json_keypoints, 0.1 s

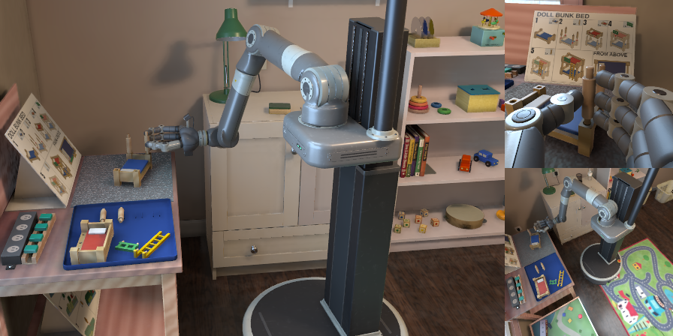R 534 -460 102, 100 -5 0, -5 -100 0, 13, tips 0 -19 176, 30 17 178, 0 17 178, -30 17 178. Base. Camera 736 1561 933, -25 -87 -42, -96 28 1
{"arm": {"points": [414.1, -454.8, 101.9, 534.7, -443.9, 101.8, 533.3, -476.6, 101.7], "thumb": [0.0, -19.0, 176.0], "index": [30.3, 16.9, 178.0], "middle": [0.0, 17.1, 178.1], "ring": [-30.3, 17.5, 177.6]}, "base": [0.0, 0.0, 0.000]}

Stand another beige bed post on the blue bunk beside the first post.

{"arm": {"points": [414.1, -454.6, 101.8, 534.5, -450.1, 101.6, 533.5, -470.0, 101.5], "thumb": [0.0, -14.1, 174.5], "index": [30.3, 14.0, 177.4], "middle": [0.0, 14.2, 177.6], "ring": [-30.3, 15.6, 177.1]}}
